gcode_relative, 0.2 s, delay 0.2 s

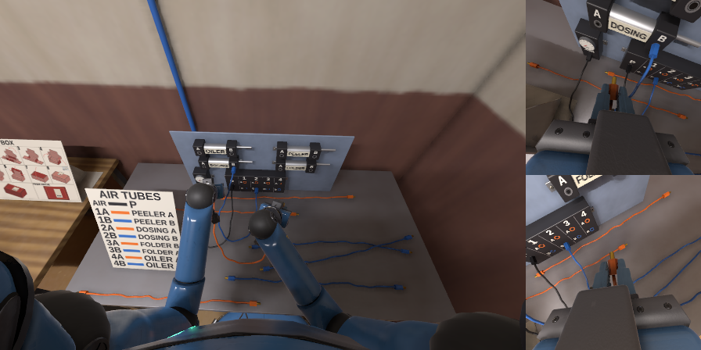R 476 -46 977, 62 -27 -74, -36 -93 3, 16. L 542 210 993, 63 10 -77, 17 -99 0, 16. Base. Camera 106 3 1638, 62 3 -78, 4 -100 0

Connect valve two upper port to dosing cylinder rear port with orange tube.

T1 G91 G1 X23.7 Y36.9 Z-18.9 A1.0 B0.5 C6.3 S0.4
T2 G91 G1 X7.3 Y19.6 Z1.7 A-0.1 B0.0 C-3.0 S0.4
